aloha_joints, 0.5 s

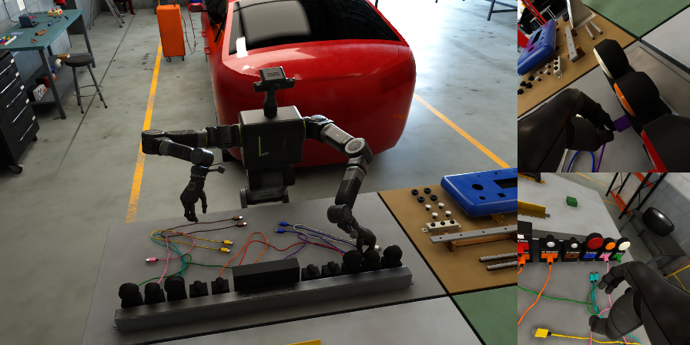R joints 131 74 -117 122 -112 85 -91, 440 -368 219, 9 10 -99, 77 -64 0, 44, tips 16 17 124, 24 77 125, 6 76 125, -10 40 66, -21 39 60. L joints 99 17 -122 61 -101 87 -43, 615 253 53, 13 0 -99, 0 -100 0, 0, tips 15 -37 126, 23 -53 125, 6 -47 126, -10 -41 59, -22 -41 54. Torso joints 303. Base. Camera 1665 -304 1191, -83 12 -55, 16 99 -3
[1.728, 0.304, -2.133, 1.059, -1.763, 1.526, -0.757, 0.00, 0.015, -0.037, 0.126, 0.023, -0.053, 0.125, 0.006, -0.047, 0.126, -0.010, -0.041, 0.059, -0.022, -0.041, 0.054, 2.287, 1.291, -2.038, 2.124, -1.960, 1.479, -1.596, 0.46, 0.016, 0.017, 0.124, 0.024, 0.077, 0.125, 0.006, 0.076, 0.125, -0.010, 0.040, 0.066, -0.021, 0.039, 0.060, 0.303, 0.000, 0.000, 0.000]

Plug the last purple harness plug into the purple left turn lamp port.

[1.724, 0.301, -2.132, 1.047, -1.764, 1.521, -0.764, 0.37, 0.015, -0.017, 0.124, 0.025, -0.073, 0.126, 0.006, -0.072, 0.125, -0.010, -0.041, 0.063, -0.022, -0.040, 0.057, 2.216, 1.134, -2.022, 2.129, -1.962, 1.494, -1.400, 0.46, 0.015, 0.017, 0.124, 0.024, 0.076, 0.125, 0.006, 0.077, 0.125, -0.010, 0.041, 0.066, -0.021, 0.039, 0.059, 0.303, 0.000, 0.000, 0.000]
